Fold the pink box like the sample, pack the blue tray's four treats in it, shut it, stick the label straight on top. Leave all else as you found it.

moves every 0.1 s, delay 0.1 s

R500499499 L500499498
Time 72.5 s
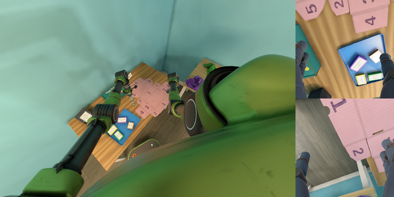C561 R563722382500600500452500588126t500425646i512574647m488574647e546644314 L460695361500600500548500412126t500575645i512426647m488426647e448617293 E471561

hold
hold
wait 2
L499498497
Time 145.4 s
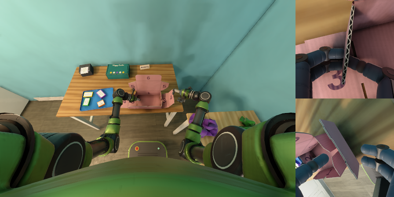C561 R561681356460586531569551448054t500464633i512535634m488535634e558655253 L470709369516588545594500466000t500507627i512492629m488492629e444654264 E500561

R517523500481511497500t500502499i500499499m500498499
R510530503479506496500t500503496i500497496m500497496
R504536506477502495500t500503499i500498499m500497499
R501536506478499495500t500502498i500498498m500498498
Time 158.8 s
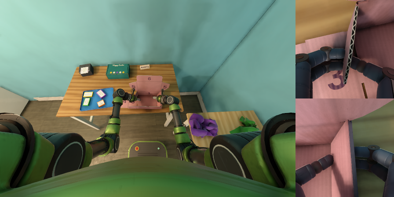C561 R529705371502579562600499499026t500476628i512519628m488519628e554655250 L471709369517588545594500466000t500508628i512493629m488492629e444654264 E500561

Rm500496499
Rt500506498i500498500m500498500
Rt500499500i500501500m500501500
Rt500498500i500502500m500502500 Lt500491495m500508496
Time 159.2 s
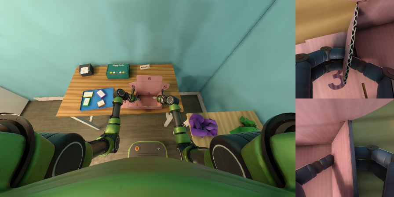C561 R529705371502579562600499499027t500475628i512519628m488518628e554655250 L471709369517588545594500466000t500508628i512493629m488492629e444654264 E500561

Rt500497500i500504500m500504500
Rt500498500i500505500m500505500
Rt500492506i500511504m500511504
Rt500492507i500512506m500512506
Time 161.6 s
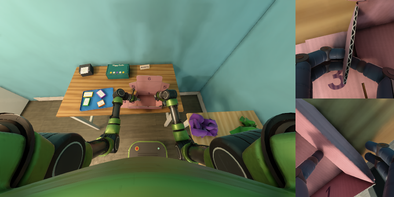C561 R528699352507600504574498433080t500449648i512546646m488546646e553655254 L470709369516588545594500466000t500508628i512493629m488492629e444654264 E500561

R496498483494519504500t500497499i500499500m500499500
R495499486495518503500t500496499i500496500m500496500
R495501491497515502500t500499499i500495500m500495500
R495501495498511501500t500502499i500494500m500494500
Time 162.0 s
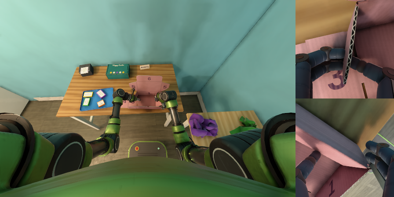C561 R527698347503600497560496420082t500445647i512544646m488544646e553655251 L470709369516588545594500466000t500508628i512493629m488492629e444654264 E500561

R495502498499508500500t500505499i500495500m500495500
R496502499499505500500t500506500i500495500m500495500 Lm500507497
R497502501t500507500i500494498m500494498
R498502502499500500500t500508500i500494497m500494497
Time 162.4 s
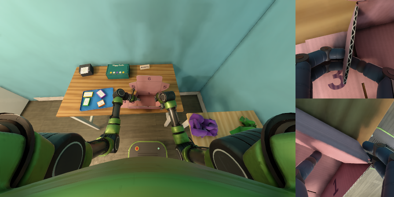C561 R525699347502600496554495416072t500449646i512539646m488538646e553655251 L470709369516588545594500466000t500508628i512493629m488492629e444654264 E500561

R499503503500498499500t500508500i500494496m500495496
R499503504500497499500t500509499i500492494m500494494
R499503505500497500500t500509499i500491492m500493493
R499502504500497500500t500510499i500490491m500492492
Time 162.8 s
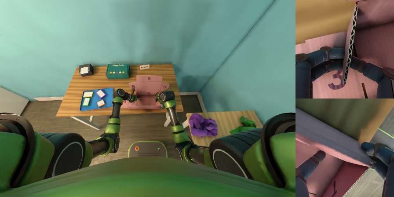C561 R525700348503600496556495417059t500458646i512535641m488533640e553655253 L470709369516588545594500466000t500508628i512493629m488492629e444654264 E500561

Rt500509499i500490492m500493493
Rt500509499i500491493m500493493
Rt500508499i500491494m500494494
R498499501t500507499i500491494m500494495
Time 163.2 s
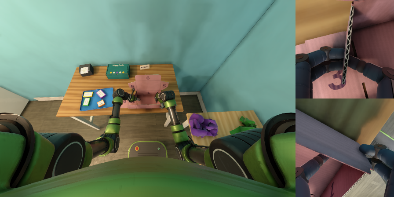C561 R525701348503600496557495418047t500466645i512531634m488528634e553655253 L470709369516588545594500466000t500507628i512493629m488492629e444654264 E500561

Rt500505498i500490494m500493495
Rt500499499i500493496m500497497
Rt500494500i500495498m500499499
Rt500492500i500497498m500501499
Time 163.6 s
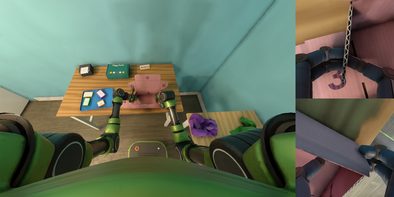C561 R526701348503600496557495418043t500468644i512530632m488527631e553655253 L470709369516588545594500466000t500507628i512492629m488492629e444654264 E500561

R498499500t500497500i500494498m500499499
R500501499499501499500t500506498i500491496m500495498
R502502497t500517496i500487495m500491497
R503503497498501499500t500517496i500487495m500491497
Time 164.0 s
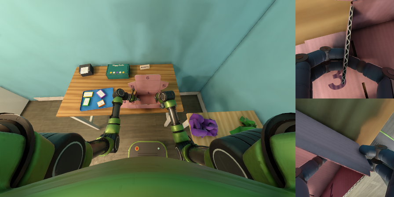C561 R526701348504600495557494418041t500469642i512529631m488526630e553655253 L470709369516588545594500466000t500507628i512492629m488492629e444654264 E500561

R503503497498501499500t500513494i500485495m500490497
R503503497498501498500t500507494i500486495m500490497
R503503497t500506493i500486495
R503503497t500506493i500487495m500492497
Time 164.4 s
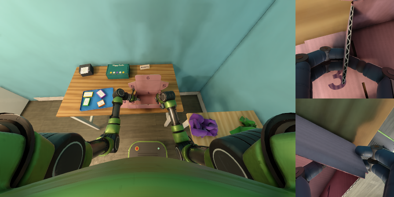C561 R527702347505600493556491418027t500477637i512523630m488520629e553655253 L470709369516588545594500466000t500507628i512493629m488492629e444654264 E500561

R503503497499501499500t500507493i500488496m500493498
R503503497498501499500t500513487i500480495m500485497
R504503498t500517485i500477494m500481497
R503503498499501499500t500515487
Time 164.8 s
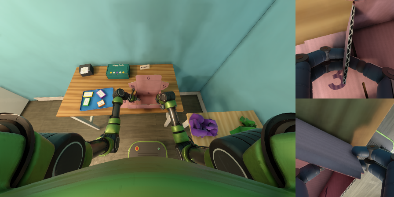C561 R528703346506599491556490418017t500481630i512517631m488513630e553655252 L470709369516588545594500466000t500507628i512492630m488492629e444654264 E500561

R502502499499501499500t500511492i500480491
Rt500510495m500487494
Rt500510495
hold
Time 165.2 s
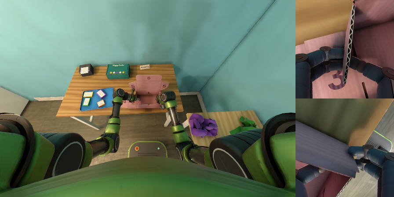C561 R529703345506599490556488418014t500480628i512513631m488510630e553655253 L470709369516588545594500466000t500507628i512492630m488492629e444654265 E500561

Rt500510496i500483490m500488493
hold
Rt500509497i500483489m500488492
hold
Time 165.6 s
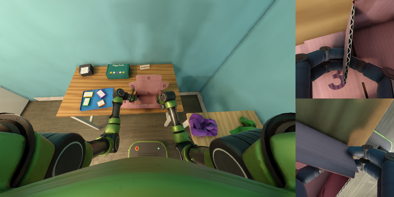C561 R529703345507599490556488418013t500480628i512512631m488509630e553655253 L470709369516588545594500466000t500507628i512492630m488492629e444653265 E500561

hold
Rt500508497i500483488
Rm500488492
Rt500506498i500488492m500491494
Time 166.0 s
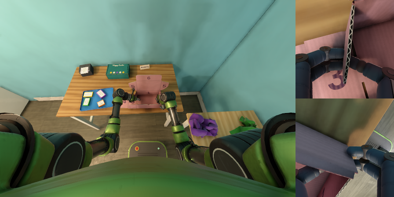C561 R529704345507599491556489418012t500480628i512511630m488508629e553655252 L470709369516588545594500466000t500507628i512492630m488492629e444654264 E500561

R499502501502500501500t500502499i500496498m500498498
R500502500503500502500t500499500i500501500m500501500
R500502499504499503500t500497500i500503500m500503500
R501502498504499503500t500496500i500504500m500504500
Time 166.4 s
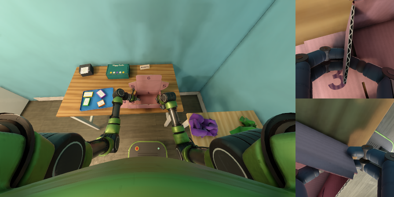C561 R529704345505600493557492418014t500479628i512513630m488509629e554655251 L470709369516588545594500466000t500507628i512492630m488492629e444653264 E500561

R502501497504499503500t500495500i500506500m500506500
R503501497504497503500t500492501i500512500m500513501
R504500500503491502500t500491501
R504500502502483501500t500492501i500506500
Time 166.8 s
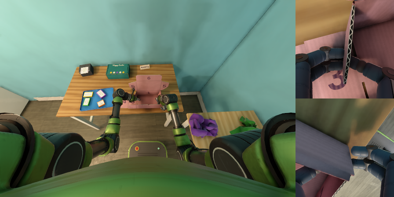C561 R530704345502600497560497420032t500472629i512523630m488520630e554655248 L470709369516588545594500466000t500507628i512492629m488492629e444654264 E500561

R504500505501478501500m500504501
R504500508500475500500t500497501
R503500511500474500500t500499501
R503501514502474499500t500500501
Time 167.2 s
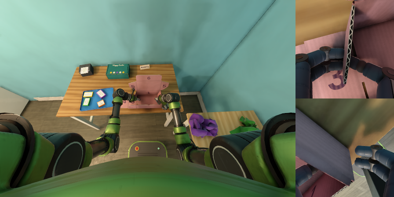C561 R531704347502600499578497438040t500466630i512525630m488524631e554655251 L470709369516588545594500466000t500507628i512492629m488492629e444654264 E500561

R502501516505476498500t500502500 Li500508496m500507498
R502501518509478496500t500503500
R502500520512479495500t500503500
R502500521515480494500t500503500
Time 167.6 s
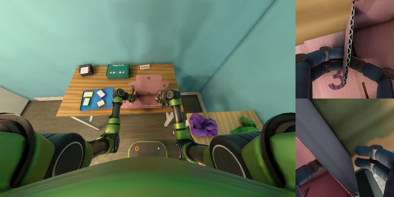C561 R532704353505600507592498460039t500468630i512525630m488524631e554655256 L470709369516588545594500466000t500507628i512492630m488492629e444654264 E500561

R501500522517482495500t500503500
R501501522519483496500t500503499
R501501523520485497500t500503499
R501501523521486497500
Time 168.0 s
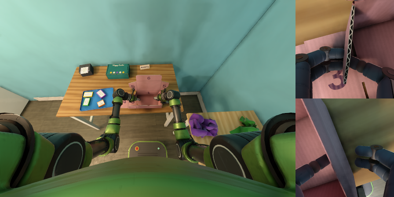C561 R532705360507596528598499478037t500470630i512525630m488524631e554655255 L470709369516588545594500466000t500507628i512492630m488492629e444654264 E500561

R500501524522486498500
R500501524523486498500
R500502524523487499500
R500502522521488499500t500501500i500496501m500495500
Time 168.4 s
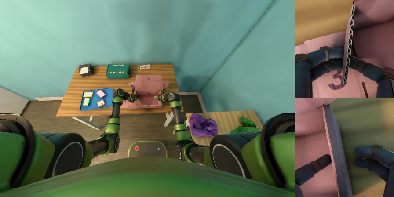C561 R532705368503586551600500494036t500471629i512525630m488524631e554655253 L470709369516588545594500466000t500507628i512492630m488492629e444654264 E500561

R500501515515491499500t500501500
R499501508t500499500i500495500m500495500
R497500503t500500499i500495500m500495500
R496500501t500501500i500495500m500495500
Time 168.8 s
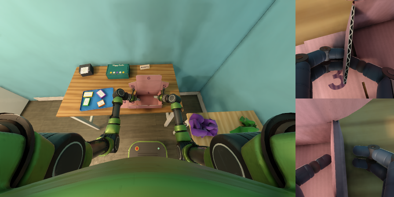C561 R531705373499579561600500501032t500470629i512520631m488518631e554655253 L470709369516588545594500466000t500507628i512492629m488492629e444654264 E500561

R496500500t500501500i500495500m500495500
R496500500t500500501i500495500m500495500
R498501500t500499500i500495500m500495500
R499502500i500495500m500495500
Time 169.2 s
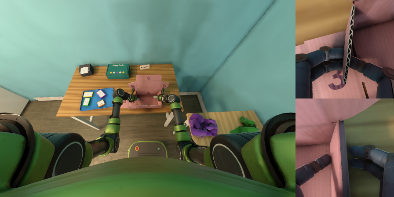C561 R530705373499579561600500502026t500470630i512514631m488513631e554655253 L470709369516588545594500466000t500507628i512492630m488492629e444654264 E500561

Ri500495500m500495500
Ri500495500m500500499
Rt500504498i500498498m500497498
R499501499t500511496i500494496m500493496
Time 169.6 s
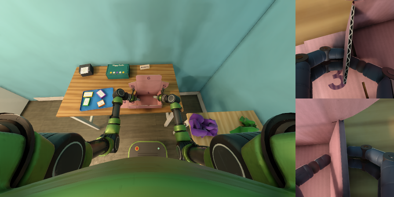C561 R530705373499579562600500501025t500469629i512511631m488511631e554655253 L470709369516588545594500466000t500507628i512492630m488492629e444654264 E500561

Rt500517492i500490493m500489494
Rt500515493i500489494m500488494
Rt500512495i500488494m500487493
Rt500509497i500487494m500486493
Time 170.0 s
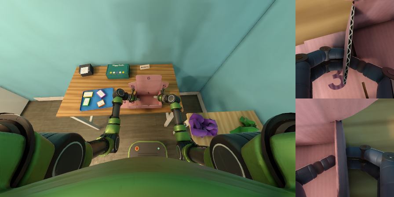C561 R530706373499579561600500501011t500479625i512508629m488508629e554655253 L470709369516588545594500466000t500507628i512492630m488492629e444654264 E500561

hold
hold
Rt500509496
hold
R498500499
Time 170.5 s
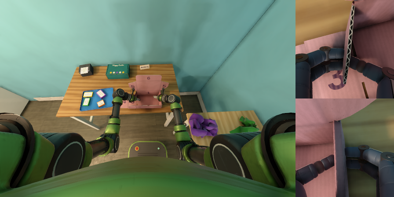C561 R531706373500579561600500501010t500480626i512507630m488507630e554655253 L470709369516588545594500466000t500507628i512492630m488492629e444654264 E500561

R499500499
R500500499
R501500499
R502499499
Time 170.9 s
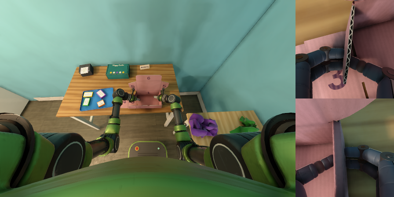C561 R531706373499579562600500501009t500480627i512506629m488506629e554655253 L470709369516588545594500466000t500507628i512492630m488492629e444654264 E500561

R502499499
R502499499t500511495i500489493m500487493 Lt500491495i500508495m500506499
hold
hold
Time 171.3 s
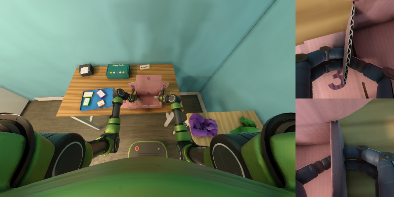C561 R532706373499579561600500501007t500479627i512504629m488504629e554655253 L470709369516588545594500466000t500507628i512492629m488492629e444654264 E500561

hold
hold
hold
R501499499
hold
